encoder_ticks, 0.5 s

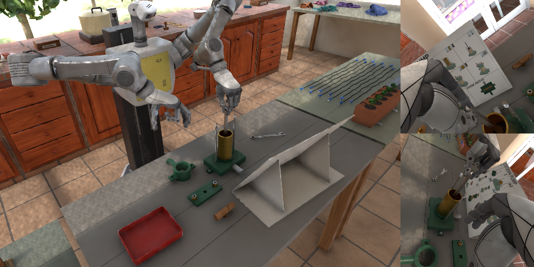R joints 105 82 -85 114 119 -54 -8, 596 -228 264, -1 1 -100, 51 86 0, 89, tips 10 -1 134, 26 104 136, 6 104 136, -11 44 71. L joints 132 40 -115 108 87 -52 94, 659 -11 257, 0 0 -100, -100 2 0, 0, tips 17 -39 134, 18 -59 135, 7 -47 71, -11 -45 62. Torso joints 596. Base. Camera 1269 -652 765, -63 53 -57, 65 76 -3
3242,2980,1085,3344,3407,1433,1957,89,10,-1,134,26,104,136,6,104,136,-11,44,71,3549,2508,740,3278,3033,1452,3119,0,17,-39,134,18,-59,135,7,-47,71,-11,-45,62,596,0,0,2048

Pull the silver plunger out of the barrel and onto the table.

3242,2980,1084,3344,3407,1434,1957,89,10,-1,134,26,103,136,6,103,136,-11,44,70,3610,2525,804,3174,3191,1365,2958,0,21,-73,118,24,-26,117,7,-48,68,-11,-46,61,596,0,0,2048
